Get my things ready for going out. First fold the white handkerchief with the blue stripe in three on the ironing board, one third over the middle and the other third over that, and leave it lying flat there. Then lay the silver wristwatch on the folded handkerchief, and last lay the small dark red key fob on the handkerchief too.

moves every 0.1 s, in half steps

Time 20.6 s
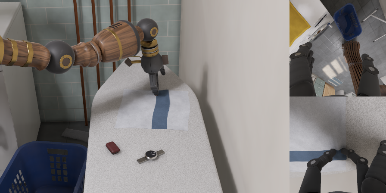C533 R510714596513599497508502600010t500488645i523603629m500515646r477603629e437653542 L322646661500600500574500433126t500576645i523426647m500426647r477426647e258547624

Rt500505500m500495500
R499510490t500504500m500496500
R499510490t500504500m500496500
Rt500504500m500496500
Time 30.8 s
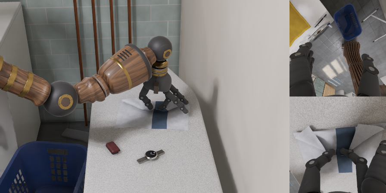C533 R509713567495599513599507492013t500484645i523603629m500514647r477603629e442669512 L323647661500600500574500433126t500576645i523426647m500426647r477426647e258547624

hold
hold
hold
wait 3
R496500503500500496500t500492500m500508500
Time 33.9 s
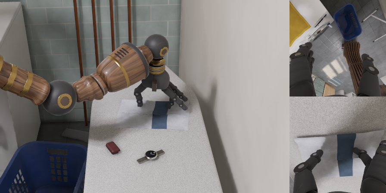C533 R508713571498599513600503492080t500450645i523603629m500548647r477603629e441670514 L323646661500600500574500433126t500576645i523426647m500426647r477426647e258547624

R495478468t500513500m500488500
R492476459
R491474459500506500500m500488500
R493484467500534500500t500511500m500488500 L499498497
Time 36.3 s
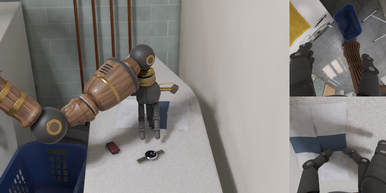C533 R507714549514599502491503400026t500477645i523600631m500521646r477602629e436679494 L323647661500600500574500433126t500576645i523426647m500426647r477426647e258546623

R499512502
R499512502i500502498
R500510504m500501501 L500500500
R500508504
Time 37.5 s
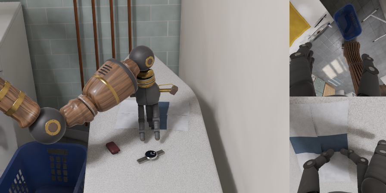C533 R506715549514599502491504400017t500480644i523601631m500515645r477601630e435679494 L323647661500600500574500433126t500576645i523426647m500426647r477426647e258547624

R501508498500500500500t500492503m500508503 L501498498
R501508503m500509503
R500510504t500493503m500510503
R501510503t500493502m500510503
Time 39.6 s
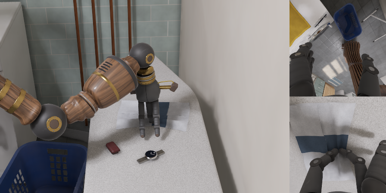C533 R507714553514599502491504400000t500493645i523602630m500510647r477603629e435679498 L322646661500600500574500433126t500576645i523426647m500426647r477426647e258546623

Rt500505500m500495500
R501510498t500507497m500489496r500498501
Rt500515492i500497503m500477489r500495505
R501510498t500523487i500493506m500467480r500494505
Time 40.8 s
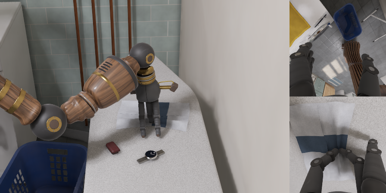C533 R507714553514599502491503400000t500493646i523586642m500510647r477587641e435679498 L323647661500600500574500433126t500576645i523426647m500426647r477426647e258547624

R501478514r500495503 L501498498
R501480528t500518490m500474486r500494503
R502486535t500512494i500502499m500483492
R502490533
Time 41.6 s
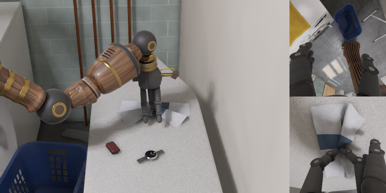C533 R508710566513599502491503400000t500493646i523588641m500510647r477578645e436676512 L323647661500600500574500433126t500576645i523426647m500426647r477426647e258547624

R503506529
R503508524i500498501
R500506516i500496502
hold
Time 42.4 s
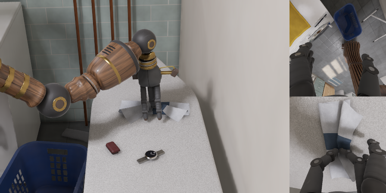C533 R508712571514599502492503400000t500493646i523581644m500510647r477578645e436674517 L322646661500600500574500433126t500576645i523426647m500426647r477426647e258546623

R501500498i500497501 L502500501
R503500499
Ri500498501
Ri500498501
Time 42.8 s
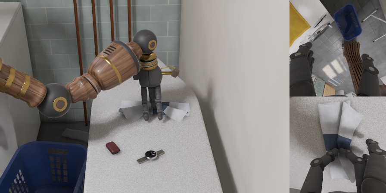C533 R508712571514599502491503400000t500493646i523579645m500510647r477578645e436674517 L323647661500600500574500433126t500576645i523426647m500426647r477426647e258546623

hold
R498500499t500512495i500499500
R499502502t500508496i500505497m500487494r500505497
R500504504t500500498i500514492m500494497r500514492
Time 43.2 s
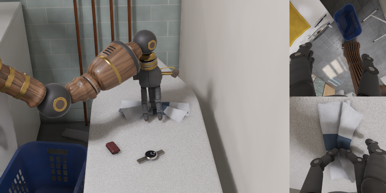C533 R508712571514599502491503400000t500493646i523579644m500510647r477580644e436674517 L323647661500600500574500433126t500576645i523426647m500426647r477426647e258547624

R501504507501502498500t500495499i500523486m500500499r500519489
R501502512t500494500i500518489m500502500r500516490
R500500513500500500500t500494500i500513490r500511492
R499496518500496500500t500496500r500508493 L499498497
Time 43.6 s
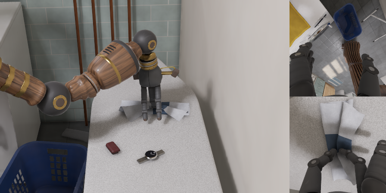C533 R509713573514599502491503400006t500488645i523600632m500511647r477598633e435674519 L323647661500600500574500433126t500576645i523426647m500426647r477426647e258547624

R500480513501474498500t500498500
R501464503501448498500i500503498r500504497 L499500502
R500472487502432496500i500502498
R497488476502424496500i500504496
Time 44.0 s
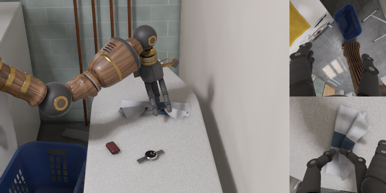C533 R509707573514599509532504405008t500486645i523600631m500511647r477603629e436673517 L323647661500600500574500433126t500576645i523426647m500426647r477426647e258547624

R498496470502420496500 L499498497
R498498470502420496500i500502498
R497500471502420496500
R498500470502420496500
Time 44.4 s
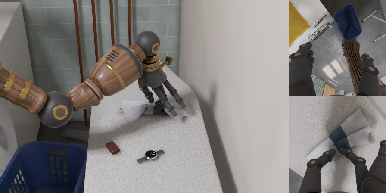C533 R508707567509598517581503442008t500486645i523602629m500512647r477603629e438675507 L323647661500600500574500433126t500576645i523426647m500426647r477426647e258547624

R499498468502420496500 L500500500
R499500472502422496500
R499510481501444498500
R497520489501468498500
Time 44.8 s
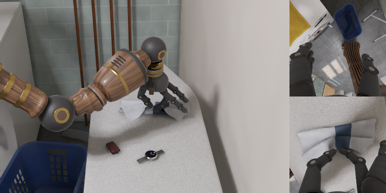C533 R508708563501598521599502484008t500486645i523602629m500512647r477603629e441674501 L323647661500600500575500433126t500576645i523426647m500426647r477426647e257547624

R498514495501486498500
hold
L502500501
R501500498
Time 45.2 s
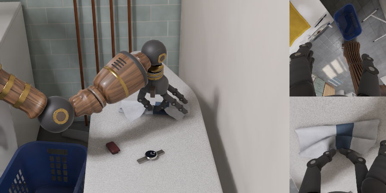C533 R508710562501598521600501491008t500486645i523602629m500512647r477603629e440674500 L323647661500600500574500433126t500576645i523426647m500426647r477426647e258546623

R500500496t500497500m500503500
R501500489499500502500t500489500m500512500
R502500480500500504500t500488500m500512500
R501502485502498505500
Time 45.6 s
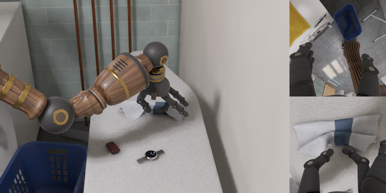C533 R508710558499598521600503491026t500478645i523602629m500521647r477603629e441673498 L323647661500600500574500433126t500576645i523426647m500426647r477426647e258546624

R500508491502498505500 L500498500
R500510500500500504500 L501500503
R502508505500500504500
R500502509
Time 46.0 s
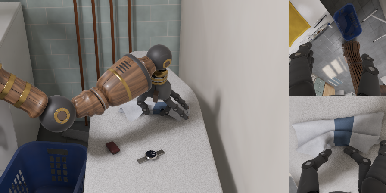C533 R508712559495598521599507491032t500474645i523602629m500524647r477603629e442673498 L323647661500600500574500433126t500576645i523426647m500426647r477426647e258547624

R499500511
R501500514
R502498517
R501498519499500502500
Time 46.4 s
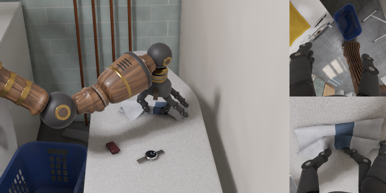C533 R508712563495598521599507491032t500474645i523602629m500524647r477603629e442672502 L323647661500600500574500433126t500576645i523426647m500426647r477426647e258547624

R501498519
R503496520501500503500
R502496522500500504500
R502494522
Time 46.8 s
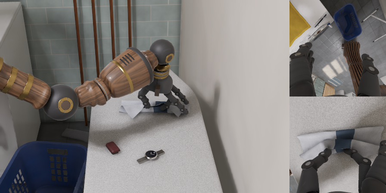C533 R509712567492597521599510491032t500474645i523602629m500524647r477603629e443670508 L323647661500600500574500433126t500576645i523426647m500426647r477426647e258546624

R502496522501500503500
R502496522
R501498523
R500502521499500497500
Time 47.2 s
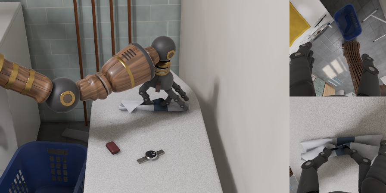C533 R509711572491597521599511491032t500474645i523602629m500524647r477603629e443667513 L323647661500600500574500433126t500576645i523426647m500426647r477426647e258546624

R501504519500500496500
R502502517500500496500
R501500514500500496500
hold
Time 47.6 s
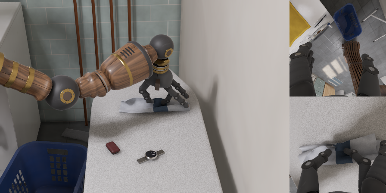C533 R510712576494598521599508492032t500474645i523602629m500524647r477603629e442667516 L323647661500600500574500433126t500576645i523426647m500426647r477426647e258546624

R499500502
hold
hold
hold
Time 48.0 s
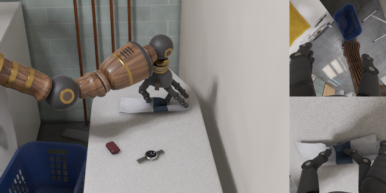C533 R510712576494598521599508492032t500474645i523602629m500524647r477603629e442667516 L323647661500600500574500433126t500576645i523426647m500426647r477426647e258547624

hold
hold
R500498500
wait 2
R500500500
hold
R499498497499502497500
R498498492
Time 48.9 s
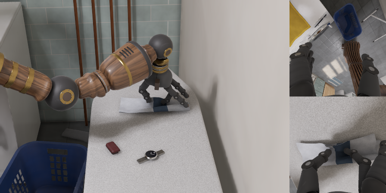C533 R510712576496598521599506491032t500474645i523602629m500524647r477603629e442667516 L323647661500600500574500433126t500576645i523426647m500426647r477426647e258547624

R495496484499500497500
R495494479500500496500
R497494476
R497492476499500497500
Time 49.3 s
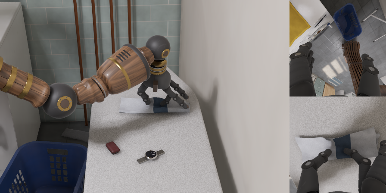C533 R509711571498598521599504491032t500474645i523602629m500524647r477603629e441670511 L323647661500600500574500433126t500576645i523426647m500426647r477426647e258547624

R499490477500500496500
R498488483500500496500
R497488489499500497500
R498492495
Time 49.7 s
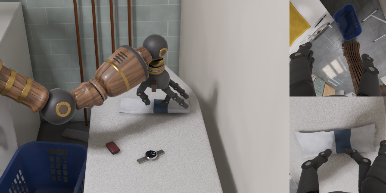C533 R509709568501598521600501490032t500474645i523602629m500524647r477603629e441672507 L323647661500600500574500433126t500576645i523426647m500426647r477426647e258546624

R499498497
hold
hold
R512502507500498500500t500493500m500507500
R526504512t500490500m500510500
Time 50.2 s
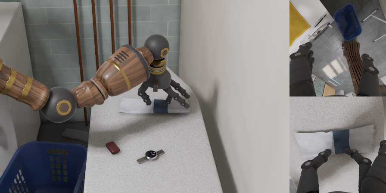C533 R511709568501598521600501491037t500472645i523602629m500526647r477603629e441671507 L323646661500600500574500433126t500576645i523426647m500426647r477426647e258547624

R534508516
R539512517
R530514512
R519512503
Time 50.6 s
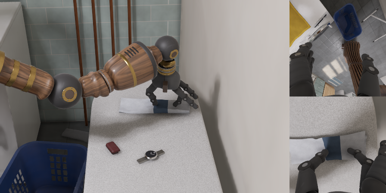C533 R518712571500598521600502491051t500465645i523602629m500534647r477603629e445665514 L323647661500600500574500433126t500576645i523426647m500426647r477426647e258547624

R507508495
R501502489
R499502486
R498500483
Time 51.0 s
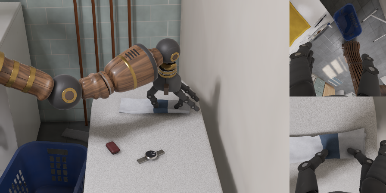C533 R518713569501598521600501491051t500465645i523602629m500534647r477603629e445665513 L323647661500600500574500433126t500576645i523426647m500426647r477426647e258547624

R498498483
R498498483
R498492487
R499488490
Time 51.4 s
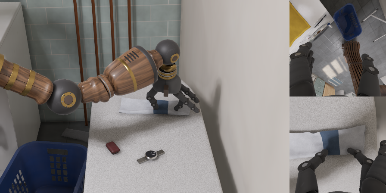C533 R518712566501598521600501491052t500465645i523602629m500534647r477603629e445666510 L323647661500600500574500433126t500576645i523426647m500426647r477426647e258547624

R501484494
R498482495
R497486496
R499496497
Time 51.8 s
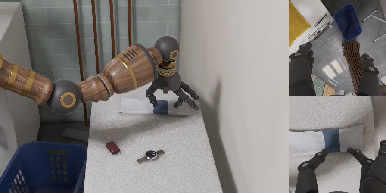C533 R517709565501598521600501491052t500465645i523602629m500534647r477603629e445666509 L322646661500600500574500433126t500576645i523426647m500426647r477426647e258546623

hold
L502500501
R499496497
R495474484499506502500
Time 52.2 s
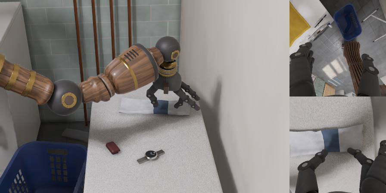C533 R518708565501598520600501491052t500465645i523602629m500534647r477603629e445666508 L323647661500600500574500433126t500576645i523426647m500426647r477426647e258546623

R490458463496518503500
R483468427494534503500
R474486393490550506500
R472496376489558508500
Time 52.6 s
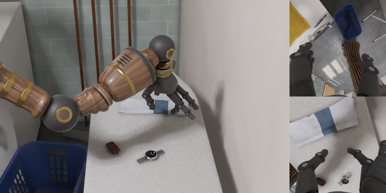C533 R514703546503599514592503461052t500465645i523602629m500534647r477603629e445669494 L323647661500600500574500433126t500576645i523426647m500426647r477426647e258547624

R469496372488560509500
R469494372488560509500
R470494379489560508500
R475500395489552508500
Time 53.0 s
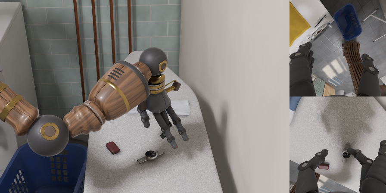C533 R507702518502600504565502424052t500465645i523602629m500534647r477603629e443664464 L323647661500600500574500433126t500576645i523426647m500426647r477426647e258547624

R480506414492542507500
R491516450495524504500
R496524482
R499520497 L500500500
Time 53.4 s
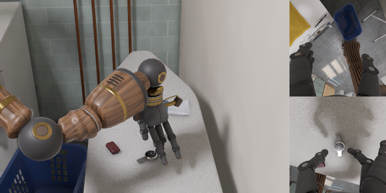C533 R505705509500600501553501415052t500465645i523602629m500534647r477603629e442657452 L323646661500600500574500433126t500576645i523426647m500426647r477426647e258547624

R498508499500500500500
R499500497
R499500497 L498498499
R502500496 L501500498
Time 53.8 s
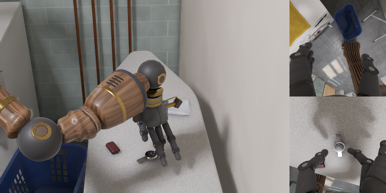C533 R505707509500600501553501415052t500465645i523602629m500534647r477603629e442657452 L322646661500600500574500433126t500576645i523426647m500426647r477426647e258546623

R501500498
hold
hold
hold
R498498504 L497498501
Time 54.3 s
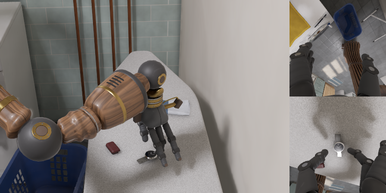C533 R505707509500600501553501415052t500465645i523602629m500534647r477603629e442657451 L323647661500600500574500433126t500576645i523426647m500426647r477426647e258546624

hold
hold
hold
hold
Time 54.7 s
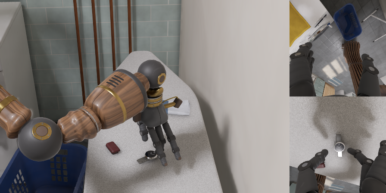C533 R505707509500600501553501415052t500465645i523602629m500534647r477603629e442658452 L323647661500600500574500433126t500576645i523426647m500426647r477426647e258547624

R501516494
R501530489498502499500
R500536491
R499532493
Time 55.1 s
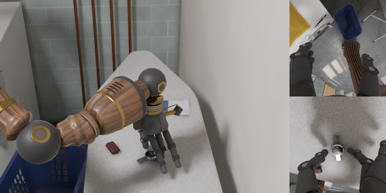C533 R505713507500600500552500415052t500465645i523602629m500534647r477603629e440660452 L323647661500600500574500433126t500576645i523426647m500426647r477426647e258547624

R499518497 L499498497
R499506502
R502500505
hold
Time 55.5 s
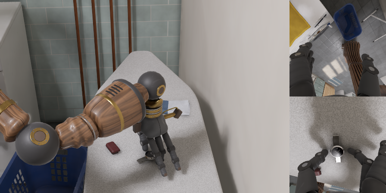C533 R505715508500600500552500415052t500465645i523602629m500534647r477603629e439661452 L323647661500600500574500433126t500576645i523426647m500426647r477426647e258546624

hold
hold
hold
R498500495
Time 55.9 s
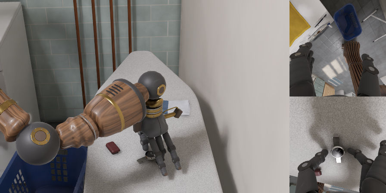C533 R505715508500600500552500415052t500465645i523602629m500534647r477603629e440661453 L323646661500600500574500433126t500576645i523426647m500426647r477426647e258546624

R498500492
hold
hold
Rt500501500m500499500
R500500500t500510500m500491500
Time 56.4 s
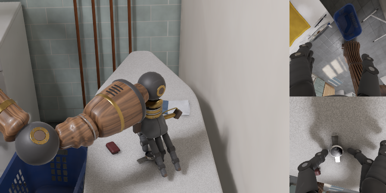C533 R505715507500600500552500415051t500465645i523602629m500534647r477603629e440660452 L323646661500600500574500433126t500576645i523426647m500426647r477426647e258546624

Rt500512500m500488500
Rt500512500m500488500
Rt500501499m500499499
Rt500502499i500498502m500495498r500497502
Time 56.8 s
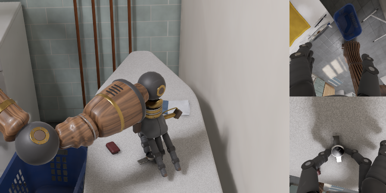C533 R505714507500600500552500415035t500473646i523602629m500526647r477603629e440660452 L323647661500600500574500433126t500576645i523426647m500426647r477426647e258546624

Rt500506497i500495504m500488495r500494505
Rt500509497i500494505m500485495r500494505
Rt500512497i500494505m500485496r500494505
Rt500511497i500494505r500494505
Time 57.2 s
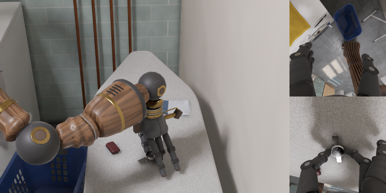C533 R505715508500600500553500415033t500473644i523597633m500524645r477597634e440660452 L323647661500600500574500433126t500576645i523426647m500426647r477426647e258546623

Ri500493505r500493505
Ri500493505m500485496r500493504 L500500500
R501500498i500493504r500493504 L502500501
Ri500493504r500493504
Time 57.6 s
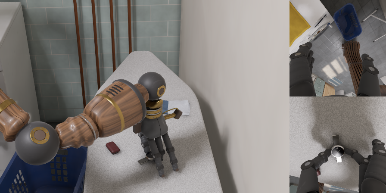C533 R505715507500600500552500415033t500474644i523590639m500524646r477588639e440660451 L323647661500600500574500433126t500576645i523426647m500426647r477426647e258546623

Ri500493504r500493504
Ri500493504r500493504
R500500504i500493504r500493503
R501500507
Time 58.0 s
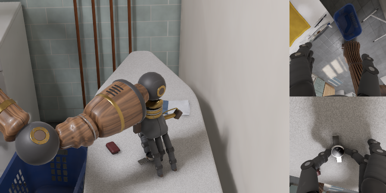C533 R505715507500600500552500415033t500474644i523582643m500524646r477581644e440661452 L323646661500600500574500433126t500576645i523426647m500426647r477426647e258546624

hold
hold
hold
R500464500
